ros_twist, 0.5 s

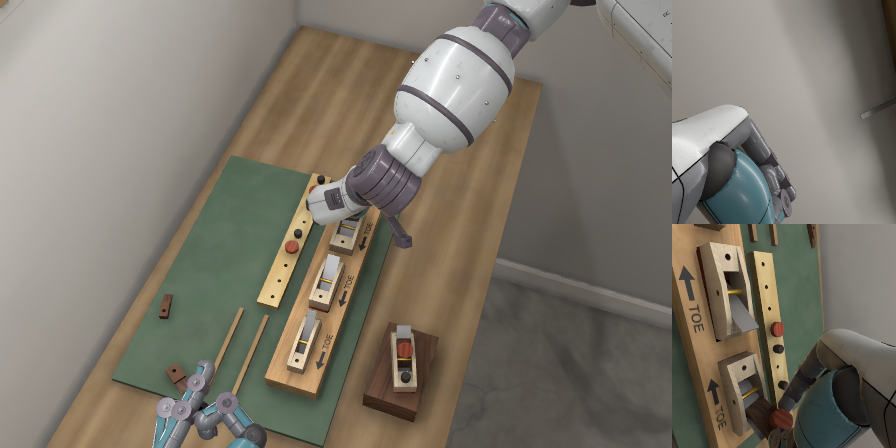R 638 -285 117, 2 -69 -72, 86 38 -35, 9, tips 20 38 152, 23 78 154, 9 56 79. L 605 219 431, 34 -92 17, -94 -35 0, 0, tips 29 -54 100, 26 -59 154, 8 -54 93. Base. Camera 369 444 1130, 22 -54 -81, -92 -38 1

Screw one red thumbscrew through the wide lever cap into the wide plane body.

right_twist: {linear: {x: -0.007, y: 0.005, z: -0.013}, angular: {x: 0.01, y: -0.10, z: 0.01}}
right_gripper: {position: 0.000}
right_thumb: {thumb_x: 0.000, thumb_y: 0.000, thumb_z: 0.000}
right_index: {index_x: 0.000, index_y: 0.000, index_z: 0.000}
right_middle: {middle_x: 0.000, middle_y: 0.000, middle_z: 0.000}
left_twist: {linear: {x: 0.000, y: 0.000, z: 0.000}, angular: {x: 0.00, y: 0.00, z: 0.00}}
left_gripper: {position: 0.000}
left_thumb: {thumb_x: 0.000, thumb_y: 0.000, thumb_z: 0.000}
left_index: {index_x: 0.000, index_y: 0.000, index_z: 0.000}
left_middle: {middle_x: 0.000, middle_y: 0.000, middle_z: 0.000}
cmd_vel: {linear: {x: 0.000, y: 0.000}, angular: {z: 0.000}}
